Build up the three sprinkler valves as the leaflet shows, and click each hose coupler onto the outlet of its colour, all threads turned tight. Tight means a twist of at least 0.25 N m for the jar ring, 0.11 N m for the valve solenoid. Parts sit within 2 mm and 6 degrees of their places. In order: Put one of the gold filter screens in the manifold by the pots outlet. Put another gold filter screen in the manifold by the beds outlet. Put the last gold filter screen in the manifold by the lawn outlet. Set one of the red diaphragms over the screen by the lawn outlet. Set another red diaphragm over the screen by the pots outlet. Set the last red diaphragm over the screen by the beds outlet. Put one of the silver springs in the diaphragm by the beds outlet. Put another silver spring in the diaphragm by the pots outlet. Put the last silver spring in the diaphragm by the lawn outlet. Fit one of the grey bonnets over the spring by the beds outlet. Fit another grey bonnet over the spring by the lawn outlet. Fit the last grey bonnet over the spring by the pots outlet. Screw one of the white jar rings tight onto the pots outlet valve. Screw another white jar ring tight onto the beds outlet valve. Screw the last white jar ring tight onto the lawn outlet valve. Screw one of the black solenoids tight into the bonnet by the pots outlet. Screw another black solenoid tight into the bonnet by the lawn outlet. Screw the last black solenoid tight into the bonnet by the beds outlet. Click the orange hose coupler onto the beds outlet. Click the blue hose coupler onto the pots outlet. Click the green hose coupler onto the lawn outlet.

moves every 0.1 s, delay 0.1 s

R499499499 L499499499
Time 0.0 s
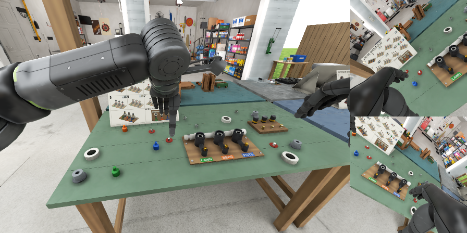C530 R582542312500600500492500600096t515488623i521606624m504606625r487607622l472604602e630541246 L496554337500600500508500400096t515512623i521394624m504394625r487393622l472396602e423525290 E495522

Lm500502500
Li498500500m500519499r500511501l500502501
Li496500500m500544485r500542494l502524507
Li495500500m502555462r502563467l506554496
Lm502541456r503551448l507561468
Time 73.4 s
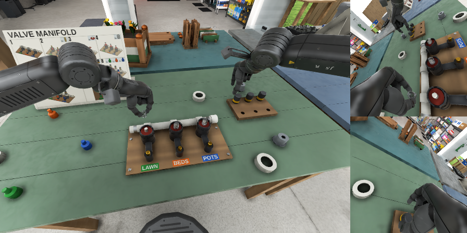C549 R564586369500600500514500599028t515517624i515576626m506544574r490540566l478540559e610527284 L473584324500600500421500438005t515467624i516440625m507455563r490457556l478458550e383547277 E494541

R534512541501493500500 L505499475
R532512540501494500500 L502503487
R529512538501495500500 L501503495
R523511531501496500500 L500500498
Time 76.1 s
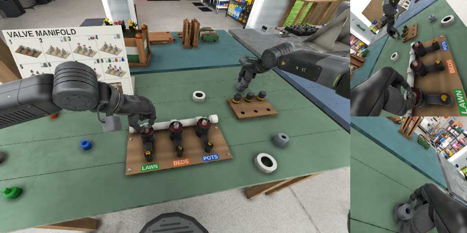C549 R584602393500600500501500600028t515517624i515576626m506544574r490540566l478540559e604540294 L475589315500600500421500438005t515467624i516440625m507455563r490457555l478458550e382550275 E494541

hold
Rt500505500i500494500 Lt501495499i501505499
Lt500501500i500501500
Ri500494500 Li500499500
R499498499t500504500i500493500 Lt500502500i500499500
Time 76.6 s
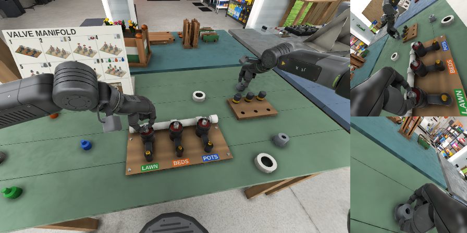C549 R584602394500600500501500600022t515521624i515571626m507544574r490540566l478540559e604540294 L475588315500600501421500438007t515468624i516439625m507455563r490457555l478458550e382550275 E494541

Rt500504500i500493500 Lt500502500i500498500
Ri500493500 Lt500502500i500497500
Rt500505499i501493498 Lt500508500i500491500m500501504r500500503l500501503
Rt501512497i502488496m500500497r500500497l501500498 Lt500512500i500487500r500501504
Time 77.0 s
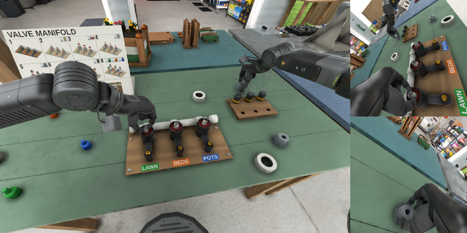C549 R584602394500600500501500600019t515522625i515567626m507544574r490540566l478540559e604540294 L475588315500600501421500438010t515471624i516436625m507455563r490457556l478458550e382550275 E494541

Rt501518495i503483494 Lt500511500m500502507r500502507l501502506
Ri502484495m500500497r500500497l501500497 Lm500501507r500501504l501501503
Rt501519496i502483495m500500497r500500497 Li500498500r500500504
Rm500500497r500500497l500500498 Lm499500504r500500502l500500502
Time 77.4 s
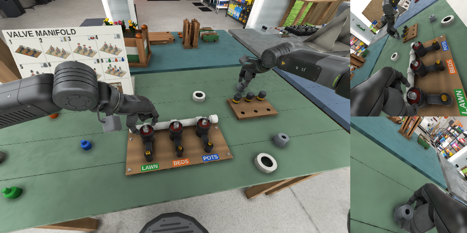C549 R584602394500600500501500600017t515523624i515566625m507544570r490540562l479540556e604540294 L475588315500600501421500438027t515482624i516424625m507457572r490459562l479460556e382550275 E494541

R497495498m500500497r500500497l500500498 L498496499r500500502
R494488495500502500500 L495489498r500500502
R485483490500504500500m500500497r500501497l500501498 L485484496l500500502
R473481482500507500500e500479495 L469485491
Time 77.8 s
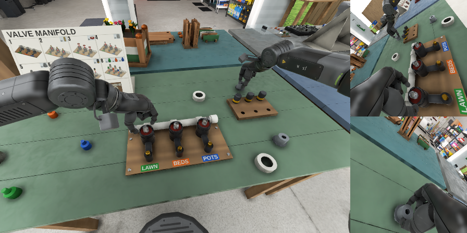C549 R581599392500600500503500600017t516524624i515566625m507544567r490540559l479540554e604537293 L473585315500600501421500439028t515483624i516424625m506457574r490459565l478460558e380549273 E494541

R461480476500510500500 L455488488i499499500r500501501
R455480473500512500500m500500497r499501498l500501498 L448490486
R453482472500514500500 L446491485
R453483471500515500500 L446491485
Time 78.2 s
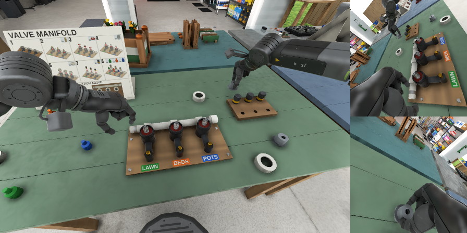C549 R565592382500600501519500598017t516524624i515566625m507544563r490541557l478541552e602528292 L453581310500600501421501438028t515483624i515423625m506457574r490460566l478460559e369549256 E494541

R453482471499515500500m500501499r500502499e477475506 L446492486
R454482471499516500500e473475507 L446492486
R454482471499516500500 L446493486
R454482471500516500500 L446494485
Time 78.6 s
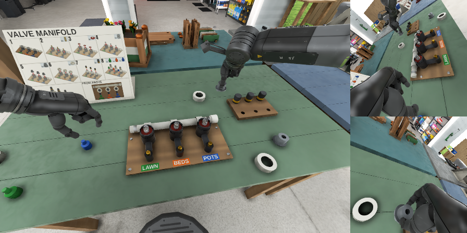C549 R545585370500600500540500592017t516524624i515566625m507545562r490543556l478542551e593518294 L431578305500600501421501438028t515483624i515423625m506457574r490460566l478460559e362550234 E494541

R455483472500516500500 L447496485
R455483472499516500500 L447497486499500501500
R454483472499516501500 L447497486
R454482472500516501500 L447498486
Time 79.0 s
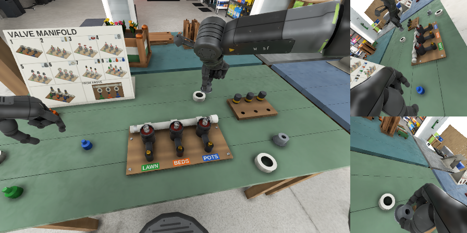C549 R526578359500600500560500580017t516524624i515566625m507545562r490543556l478542551e577512298 L409577299500600500421500438028t515483624i515423625m506457574r490460566l478460559e361550218 E494541

R455483471500515500500e454484502 L450499486
R455482471499514500500 L453499487
R457483472499513500500 L462501489
R460486474500511500500 L476505493e500503490
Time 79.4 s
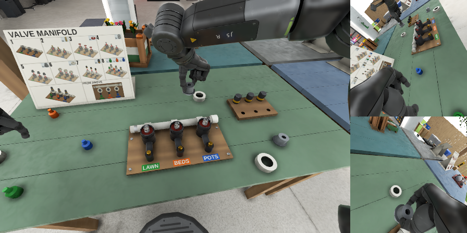C549 R508571348500600500575500566017t516524624i515566625m507545562r490543556l478542551e559506299 L389577294500600500421500438028t515483624i515423625m506457574r490460566l478460559e362550209 E494541

R468492479500508500500 L489506496
R479499487500505500500
R490503493 L501500500
R497503497499501501500 L502499500
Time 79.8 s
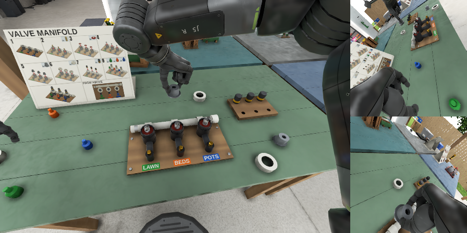C549 R498570342501600500580499559017t516524624i515566625m507545562r490543556l478542551e550505298 L386579293500600500421500438028t515483624i515423625m506457574r490460566l478460559e362551207 E494541

hold
hold
hold
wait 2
R503499500 L502499499
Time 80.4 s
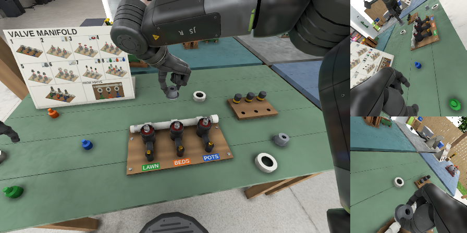C549 R497570342500600499581500559017t516524624i515566625m507545562r490543556l478542551e549506299 L386579293500600500421500438028t515483624i515423625m506457574r490460566l478460559e362551207 E494541

R504499500 L503498500
hold
R502499499
L501499499
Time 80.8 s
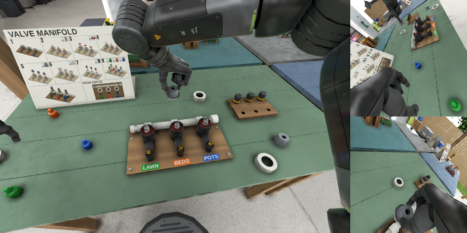C549 R498570342500600499581500559017t516524624i515566625m507545562r490543556l478542551e550506299 L387579294500600500421500438028t515483624i515423625m506457574r490460566l478460559e362551207 E494541

hold
B498500500
B488499500
B472499500
R502497495501500500500 B459498501
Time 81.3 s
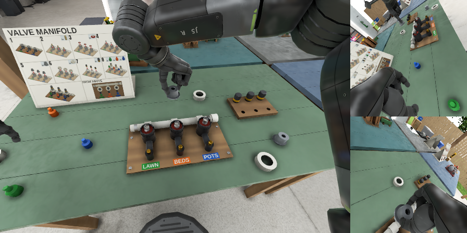C549 R498571341500600499581501559017t516524624i515566625m507545562r490543556l478542551e550505296 L387580292500600499421499439028t515483624i515423625m506457574r490460566l478460559e362550204 E494541

R502495492t500518495 B453498501
B457498501
B471498500
hold
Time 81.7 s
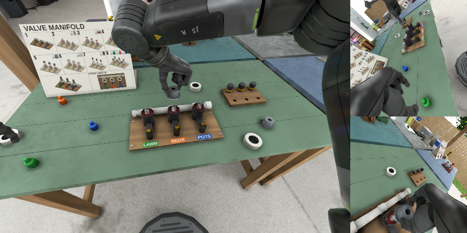C548 R498569342500600501581499559017t515524624i515566625m507545562r490543556l478542551e549506303 L386579294499600501421500438028t515483624i515423625m506457574r490460566l478460559e362551211 E494541

hold
hold
R500499500
hold
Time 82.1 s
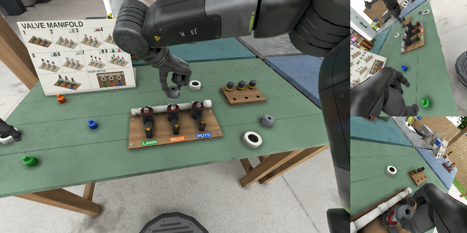C549 R498571341500600499581500559017t514524624i515566625m507545562r490543556l478542551e550506297 L387580293500600499421499439028t515483624i515423625m506457574r490460566l478460559e362550206 E494541

hold
hold
hold
hold
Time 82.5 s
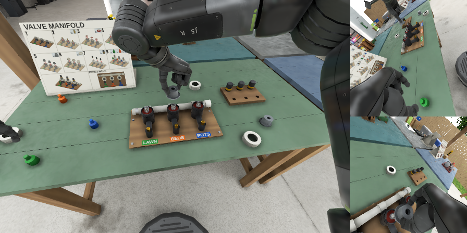C549 R498570342500600500581500559017t514524624i515566625m507545562r490543556l478542551e549506299 L387579294500600500421500438028t515483624i515423625m506457574r490460566l478460559e362551208 E494541

hold
R501500499
R501508499
R501517499
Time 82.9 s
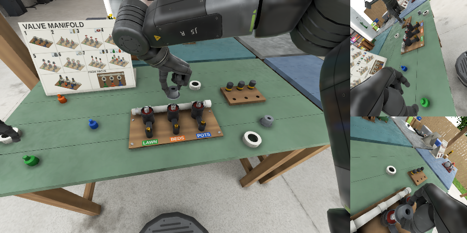C549 R498571342500600500581500559017t514524624i515566625m507545562r490543556l478542551e549506299 L387579293500600500421500438028t515483624i515423625m506457574r490460566l478460559e362551207 E494541

R501522499
R501520499
R501512499
hold
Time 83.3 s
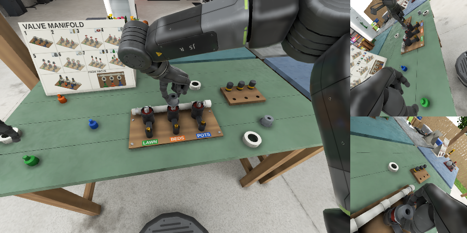C549 R498579342500600500581500559017t514524624i515566625m507545562r490543556l478542551e549509301 L387579293500600500421500438028t515483624i515423625m506457574r490460566l478460559e362551207 E494541

hold
hold
R502503500t503518495
R502508501501500500500
R502511501
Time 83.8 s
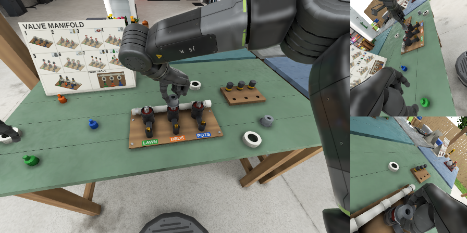C549 R498580342500600500581500559017t515524624i515566625m507545562r490543556l478542551e549510301 L387579293500600500421500438028t515483624i515423625m506457574r490460566l478460559e362551207 E494541

R501510500
R501509499
R501508499
Rt500517495
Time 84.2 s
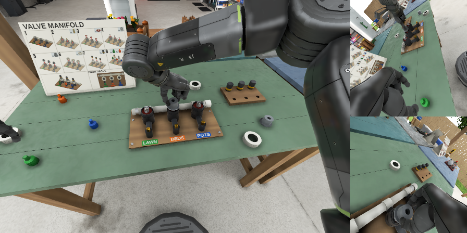C549 R498585342500600501581499559017t516524624i515566626m507545562r490543556l478542551e548512302 L387579293500600500421500438028t515483624i515423625m506457574r490460566l478460559e362551207 E494541

R501501499
hold
hold
R501501499500495500500
R501501499500489500500
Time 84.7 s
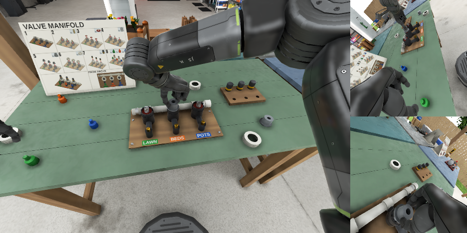C549 R498586342500600501581499559017t515524624i515566626m507545562r490543556l478542551e548513303 L387579294500600500421500438028t515483624i515423625m506457574r490460566l478460559e362551207 E494541

R501501500500487500500
R501501500500490500500
R501499500500500500500
R501499499500510501500
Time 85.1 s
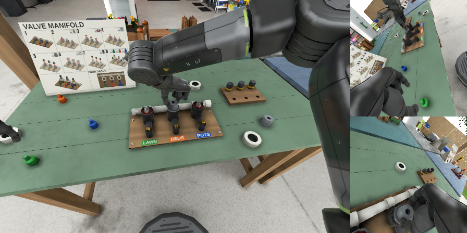C549 R498586342500600501571499571017t516524624i515566626m507545562r490543556l478542551e551512303 L387579293500600500421500438028t515483624i515423625m506457574r490460566l478460559e362551207 E494541

R501500499500515501500
R501500499500516500500
R501499499500517500500
R501499499500515500500
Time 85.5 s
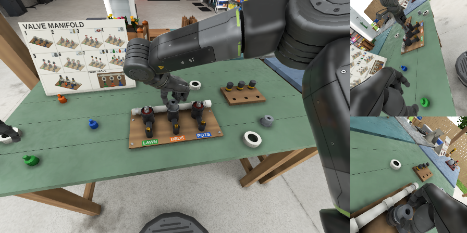C549 R498586342500600501582499557017t515524624i515566626m507545562r490543556l478542551e548513303 L387579293500600500421500438028t515483624i515423625m506457574r490460566l478460559e362551207 E494541

R502500499500505500500
R502500499500494500500
R501499498500488500500t506517496e505495498
R501499499499489500500
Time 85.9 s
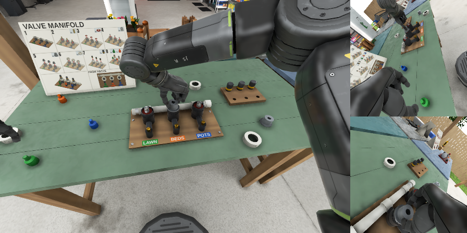C549 R498586342500600501586499552017t513524624i515566626m507545562r490543556l478542551e547513303 L387579293500600500421500438028t515483624i515423625m506457574r490460566l478460559e362551207 E494541

R501499499500493500500
hold
hold
Rt501514497i502487497 L493502498
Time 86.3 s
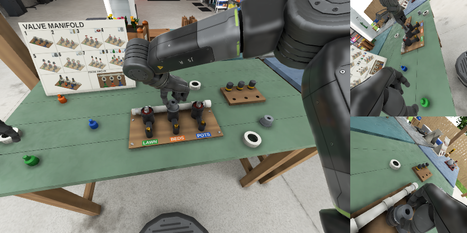C549 R498586342501600501581499559017t516524624i515566625m507545562r490543556l478542551e548513303 L387579294500600500421500438028t515483624i515423625m506457574r490460566l478460559e362551207 E494541

Rt500505499i500496499 L484506497
Rt500499500i500501500 L472511496
R501498499t500499500i500501500 L463514495
R503491499t500498500i500501500 L456517494
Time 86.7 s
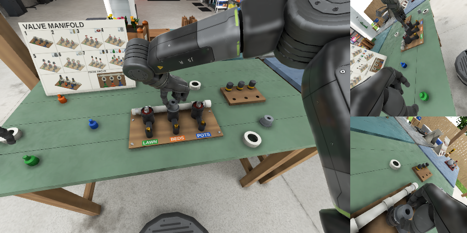C549 R498586342500600501581499559019t515522624i515568626m507545562r490543556l478542551e548513303 L378583293500600500421500438028t515483624i515423625m506457574r490460566l478460559e362551206 E494541

R508483498500501501500t500498500i500502500 L453519494
R523480496500503501500t500494500i500507500m500499502r500499501l500499501 L455518494500499500500
R541483493500505500500t500494500i500509499m500499506r500499502l500499504 L461517495
R553489493500506500500t500496500r500498506l500499503 L473515496
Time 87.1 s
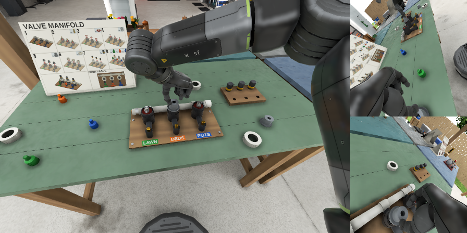C549 R502581342500600501582500557023t515520624i515571626m507545563r490543556l478541551e553510301 L361590291500600500422500438028t515483624i515423625m506457574r490460566l478460559e363550206 E494541

R559493493499507500500t500500501i501503500m499500506r500499504l501499506e545491489 L484512497
R560497495499508500500t500501500m499500506l501499504e544494487 L494506499
R560498495500509500500t500501500r500498503l501499504 L498502499
R560500496500509500500m500500503r500498503l500500502
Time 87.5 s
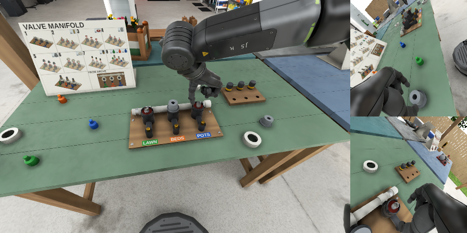C549 R527578339500600501588500548029t515517624i515577625m506544572r490541561l479539558e577506295 L353596290500600500422500438028t515483624i515423625m506457574r490460566l478460559e362551208 E494541

R559501497500509500500r500499503
R559505497500509499500m500500501l500500501
R559509498500509499500r500501501e538509483
R558513498500509500500r500501501e537511482
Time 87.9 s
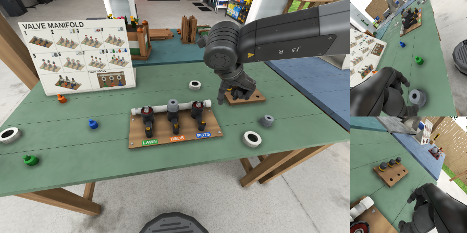C549 R548579338499600501593500538029t515517624i516577626m506544574r490539564l478539559e590508290 L352595290500600500422500438028t515483624i515423625m506457574r490460566l478460559e362551208 E494541

R557515498500509500500r500501501e535514482
R556518499500508500500e534520483
R556520500500508500500r500500501e535527483
R552520499500507500500e532530484
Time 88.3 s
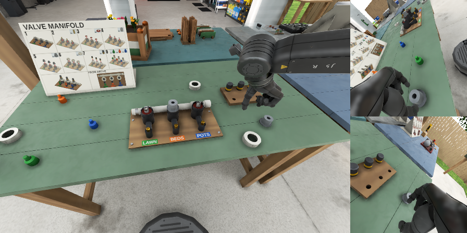C549 R572585337499600501597500526029t515517624i516577626m506544574r490540566l478539560e606515282 L352596290500600500422500438028t515483624i515423625m506457574r490460566l478460559e362551208 E494541

R547519499500506499500e529531484
R534517499500504499500e519524489
R521514500e510514494
R510508500500501500500e504505497
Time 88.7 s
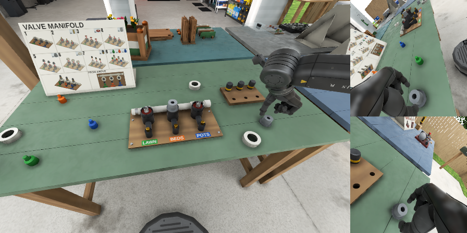C549 R591594337500600500598500517029t515517624i516577626m506544574r490540566l478539560e618528275 L352595290500600500422500438028t515483624i515423625m506457574r490460566l478460559e361551208 E494541

Re501503500
hold
hold
hold
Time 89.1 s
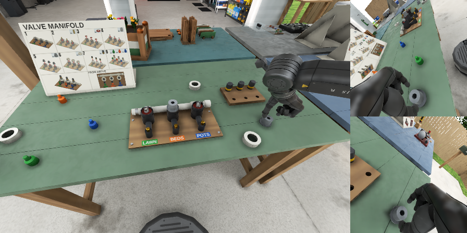C549 R593596337499600500599500517029t515517624i516577626m506544574r490540566l478539560e619529275 L352596290500600500422500438028t515483624i515423625m506457574r490460566l478460559e361551208 E494541

hold
hold
R500500500
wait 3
L502502500
L502507500
L502511500
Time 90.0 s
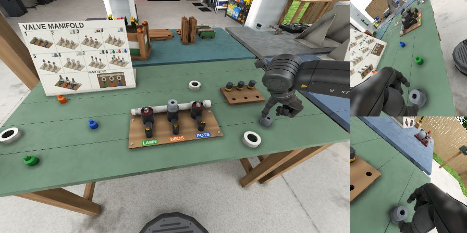C549 R592596337499600500599500517029t515517624i516577626m506544574r490540566l478539560e618529276 L352596290500600500422500438028t515483624i515423625m506457574r490460566l478460559e361551208 E494541

L501511500
L501510500
L501508500
hold
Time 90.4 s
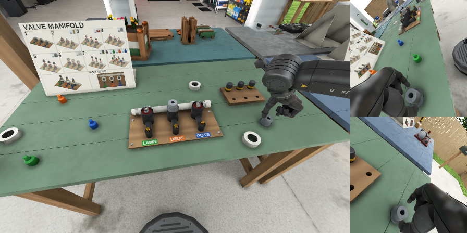C549 R592596337499600500599500517029t515517624i516577626m506544574r490540566l478539560e618529276 L352601290500600500422500438028t515483624i515423625m506457574r490460566l478460559e362551208 E494541

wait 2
Lt500497500i500503500
Lt500495500i500505500
hold
Lt500496500i500505500
